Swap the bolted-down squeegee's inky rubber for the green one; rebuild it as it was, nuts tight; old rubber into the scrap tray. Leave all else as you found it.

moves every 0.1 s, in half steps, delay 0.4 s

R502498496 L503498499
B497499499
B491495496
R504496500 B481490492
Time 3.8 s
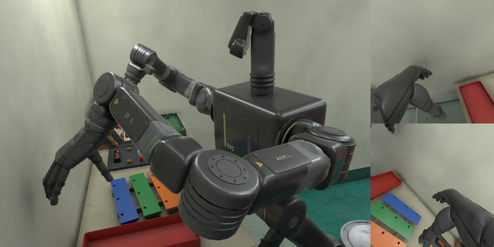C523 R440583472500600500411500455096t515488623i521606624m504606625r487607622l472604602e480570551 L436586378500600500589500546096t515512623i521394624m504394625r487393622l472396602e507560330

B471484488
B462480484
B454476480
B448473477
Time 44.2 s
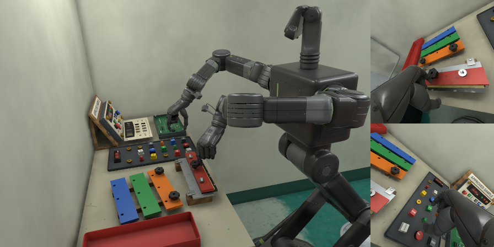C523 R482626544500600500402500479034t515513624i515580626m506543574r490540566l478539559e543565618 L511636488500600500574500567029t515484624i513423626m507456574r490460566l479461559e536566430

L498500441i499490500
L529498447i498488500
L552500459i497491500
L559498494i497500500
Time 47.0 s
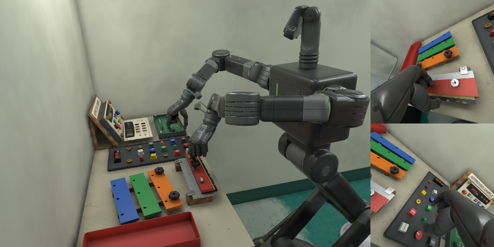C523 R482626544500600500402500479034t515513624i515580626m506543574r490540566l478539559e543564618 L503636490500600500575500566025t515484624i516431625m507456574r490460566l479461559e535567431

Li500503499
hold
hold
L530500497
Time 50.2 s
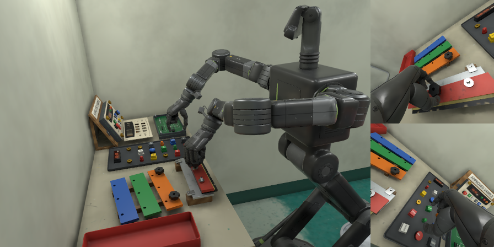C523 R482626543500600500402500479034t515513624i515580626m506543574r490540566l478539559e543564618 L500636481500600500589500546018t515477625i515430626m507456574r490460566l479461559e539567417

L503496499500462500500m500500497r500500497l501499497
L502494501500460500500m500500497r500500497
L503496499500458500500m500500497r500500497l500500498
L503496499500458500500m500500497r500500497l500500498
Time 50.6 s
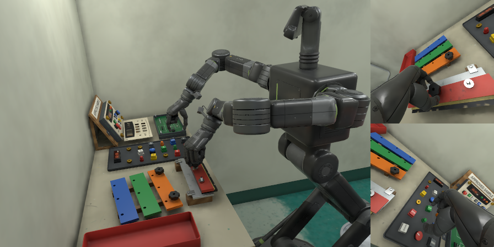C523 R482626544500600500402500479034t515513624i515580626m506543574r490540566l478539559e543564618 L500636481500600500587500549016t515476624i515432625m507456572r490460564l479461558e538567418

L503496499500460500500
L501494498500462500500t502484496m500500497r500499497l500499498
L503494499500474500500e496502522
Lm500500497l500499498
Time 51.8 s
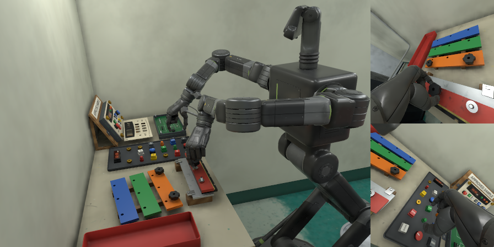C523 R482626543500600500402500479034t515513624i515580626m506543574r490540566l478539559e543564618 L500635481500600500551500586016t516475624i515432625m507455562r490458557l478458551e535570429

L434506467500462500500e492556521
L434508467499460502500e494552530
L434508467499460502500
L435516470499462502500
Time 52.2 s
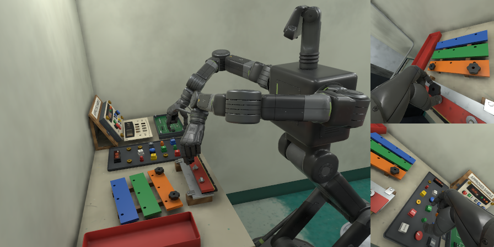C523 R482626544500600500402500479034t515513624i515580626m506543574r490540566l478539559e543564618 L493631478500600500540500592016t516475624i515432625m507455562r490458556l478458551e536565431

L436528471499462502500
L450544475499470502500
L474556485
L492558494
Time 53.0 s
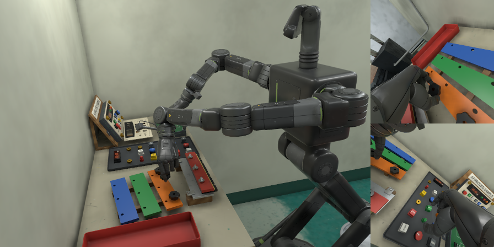C523 R482626544500600500402500479034t515513624i515580626m506543574r490540566l478539559e543564618 L471642468501600500498500600016t516475624i515432625m507455562r490458556l478458551e534581448

hold
hold
R514502471 Lt500492498i501508498
R527508442 L503498499500502500500t500501500i500501500
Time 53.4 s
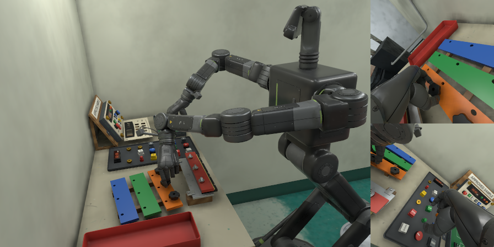C523 R482626543500600500402500479034t515513624i515580626m506543574r490540566l478539559e543564618 L471647468500600500498500600016t516475624i515432625m507455562r490458556l478458551e535586448

R538512410 Li500499500
R543514396e431476432 L502498496500502500500t500501500i500498500
R546514389 L502498496500502500500t500501500i500498500
R545514395 Lt500502500i500498500
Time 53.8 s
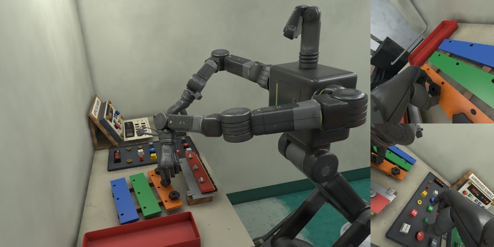C523 R484627539500600500402500479034t515513624i515580626m506543574r490540566l478539559e540563615 L471647468500600500498500600018t515477624i515432625m507455562r490458556l478458551e535586448

R541512409 L503496499500504500500t500508500i500492500m500501504r500500503l500501502
R533510429 L504490502t500508500i500491500m500501506r500501504l501502505
R520504459 L504468502m500500506r501503504l500501504
R511500483 L505444498500502500500m500500506r500501505
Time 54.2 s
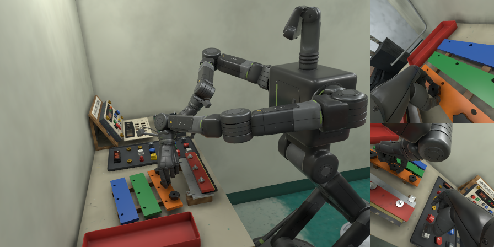C523 R491630521500600500402500479034t515513624i515580626m506543574r490540566l478539559e529560604 L471647468500600500499500600020t515478624i515430625m507455562r490458556l478458551e534586448

L514424494500514500500m499500505l500500502
L529424487500528500500m499501504r500500504
L544444479502546501500r500500502e507446396
L559472471500560500500r500500502l500500502e517442385
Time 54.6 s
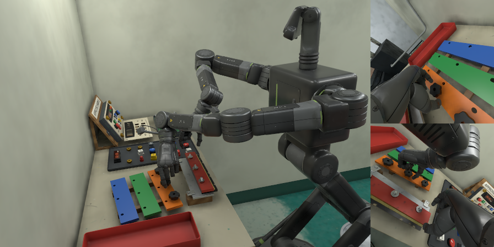C523 R496632510500600500402500479034t515513624i515580626m506543574r490540566l478539559e520560591 L471644468500600500501500600032t515486624i514421625m507456569r490460560l478460555e534585447

L569494469501568498500m500500501e524456385
Re501496498 L580500469501580498500r500500501l501500501e536468377
L588500466501590498500l501500501e552478365
L597496463500598500500
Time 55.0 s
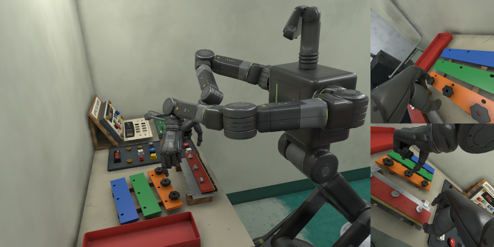C523 R496632510500600500402500479034t515513624i515580626m506543574r490540566l478539559e520560591 L477632466499600500523500597032t515486624i514420625m506457573r490460565l478460557e534576434

L599498462501600498500l500501501
L586496467501588498500
L569498474500570500500
L541500485500542500500
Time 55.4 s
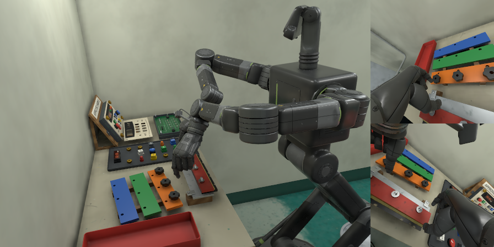C523 R496632510500600500402500479034t515513624i515580626m506543574r490540566l478539559e520559591 L492631459499600500570500571032t515486624i515420625m506457574r490460566l479460559e541569410

hold
hold
L501498503
hold
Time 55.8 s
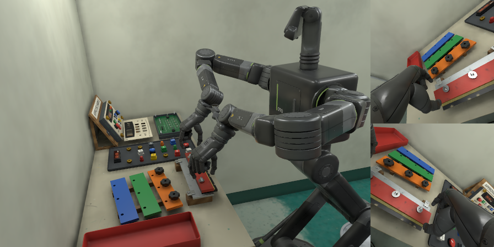C523 R497631509500600500402500479034t515513624i515580626m506543574r490540566l478539559e520559591 L507631453499600500597501524032t515486624i515420625m506457574r490460566l478461560e557568387

hold
hold
R502498501
hold
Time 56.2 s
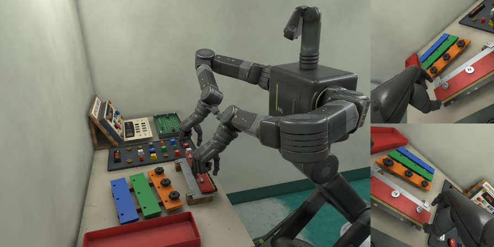C523 R496632509500600500402500479034t515513624i515580626m506543574r490540566l478539559e520559591 L508632453500600500598500521032t515486624i515420625m506457574r490460566l478461560e559568385

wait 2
R502526501 L503526499
R502550501 L503552499
R504560502 L503562499
R503546499e490522488 L500546500
R503526499 L502524501
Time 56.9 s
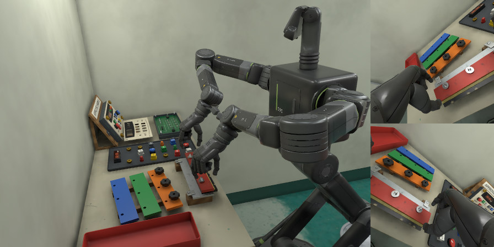C523 R496632510500600500402500479034t515513624i515580626m506543574r490540566l478539559e520559591 L508632453500600500598500521032t515486624i515420625m506457574r490460566l478461560e559568385

hold
hold
hold
hold
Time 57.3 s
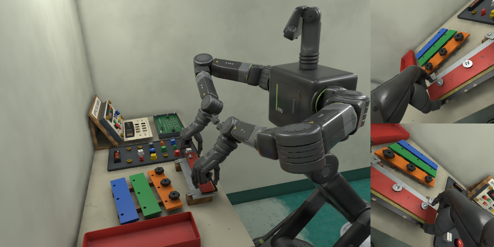C523 R496642510500600500402500479034t515513624i515580626m506543574r490540566l478539559e518565590 L508642453500600500598500521032t515486624i515420625m506457574r490460566l478461560e558574385

hold
hold
R502498501 L502498501
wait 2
Rt500505500i500495500 Lt500495500i501505500
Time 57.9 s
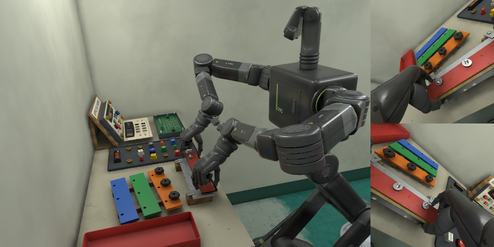C523 R496643510500600500402500479034t515513624i515580626m506543574r490540566l478539559e518565589 L508643453500600500598500521032t515486624i515420625m506457574r490460566l478461560e558575385

hold
Rt500505500i500495500 Lt500495500i500505500
Rt500504500i500494500 Lt500496500i500504500
Rt500504500i500499500 Li500499500
Rt500499500i500498500 Li500503500
Rt500505499i501493499m500500499r500500499 Lt500492499i501509499m500500498r500500498l501499498
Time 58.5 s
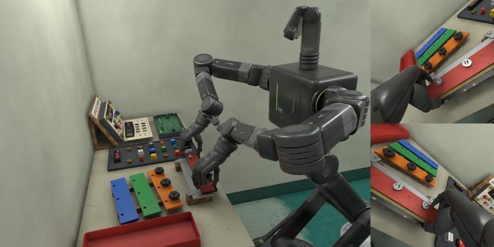C523 R496643510500600500402500479028t515517624i515577626m506543574r490540566l478539559e518565589 L508643453500600500598500521027t515482624i515424625m506457574r490460566l478461560e558575385

Rt500510498i501487497m500500497r500500497l501500498 Lt501487498i502515498m501500497r500500497
Rt501514497i502484496 Lm501500497r500500497l501500497
Ri502485497m500500497r500500497l501501497 Lt501485497i501515497m500500497r500500497l501500498
Rt501515497m500500497r500500497 L502498501m500500497r500500497l500500498
Rm500500497r500500497l501500498 Lm500500497r500500497l500500498
Ri501485497m500500497r500500497l500500498 Lm500500497r500500497l500500498
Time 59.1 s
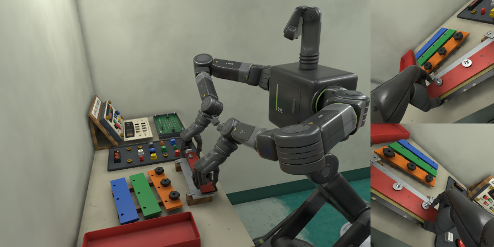C523 R496643510500600500402500479025t515519624i515574625m506543572r490540564l479539558e518565589 L508643453500600500598500521024t515480624i516426625m506457572r490460564l479460558e558575385

hold
R501486498m500500497r500501497l500500498 L503486499m500500497r500499497l500499498
R501464498 L503466499
R500444500m500500497l500501498 L500444500e504466500
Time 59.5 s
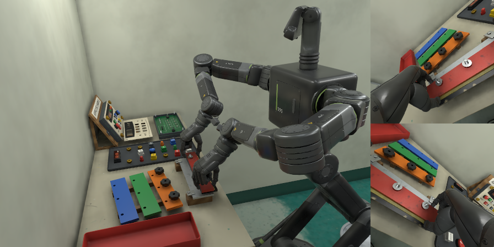C523 R496643510500600500402500479024t515520624i515574625m506544569r490540561l479540556e518565589 L508643453500600500598500521023t515480624i515426625m506457569r490460561l479460555e558575386

R496434498m500501498r499501498 L496434498m500499498r500499499l500499498e506460496
R474444489502498501500 L479442489500496500500e505462498
R437468473502494501500 L450468475500494500500e503482499
R404482459499490502500m500501499r500502499l500501499 L421482465500490500500m500499499r499499499e495494506
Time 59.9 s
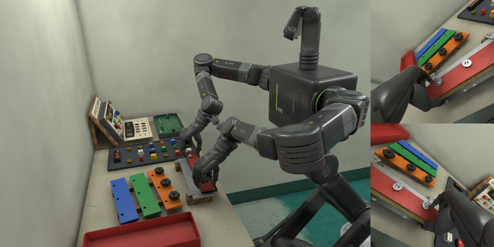C523 R496641510500600500402500479024t515520624i515573625m506544566r490541558l479540553e518564589 L508641453500600500598500521023t515480624i515426625m506457565r490459558l478460553e558574385

R393500455500490500500 L412502461500490500500e492504507
R393504455500492500500 L410506460500490500500e488506512
R396504457499492502500 L410506460501492503500
R400514459499494502500 L414512462499494502500
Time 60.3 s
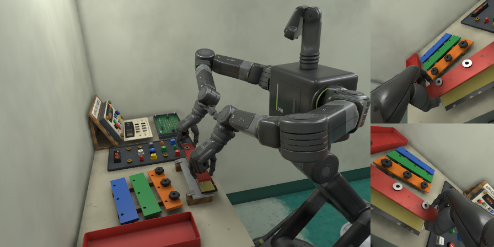C523 R491631508500600500403500477025t515520624i515573625m506544564r490542556l478541552e519558589 L504630451500600500597500523024t515480624i515426625m506456563r490458557l478459551e559567385

R398512458499494502500 L411508463499494502500
R398512458499494502500e477524426 L411512463499494502500
R399514456499494502500 L410514460501494503500e469516536
R399514456499494502500 L410514460501494503500e470516539
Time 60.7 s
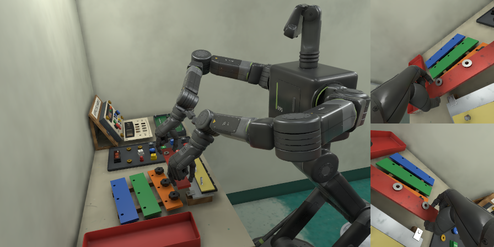C523 R470632499501600501404501472025t515520624i515573625m506545563r490543556l478542551e514560579 L486632443501600500596499529024t515480624i515426625m506455563r490458556l478458551e557569387

R399514456499494502500 L410510460499494502500e465518547
R408512461499494502500 L419512466500494500500e465522552
R420510467 L430508470499494502500e468520551
R445506477 L453504479
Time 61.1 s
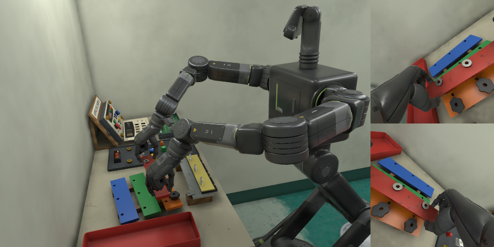C523 R450635490501600500405501468025t515520624i515573625m506545563r490543556l478542551e510564565 L468635436501600500595499533024t515480624i515426625m506455563r490458556l478458551e552572393

R474502489501498503500 L478498491
hold
hold
L504496502
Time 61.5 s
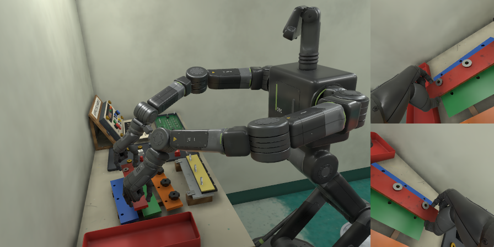C523 R432638482501600500407501464025t515520624i515573625m506545563r490543556l478542551e508573547 L452638428501600501593499536024t515480624i515426625m506455563r490458556l478458551e545576402

hold
hold
R504498502
R505498503
